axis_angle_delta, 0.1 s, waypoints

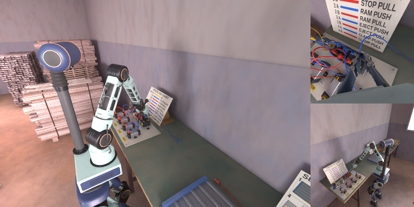R 496 353 135, 47 44 -77, 68 -73 0, 13. Base. Camera -15 -695 818, 45 78 -43, 86 -50 -2

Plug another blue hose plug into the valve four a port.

position: 0.0 -0.1 -0.5; rotation: -0.56 0.45 -0.70 0.3; gripper: 0.0
base: 0.0 0.0 0.0
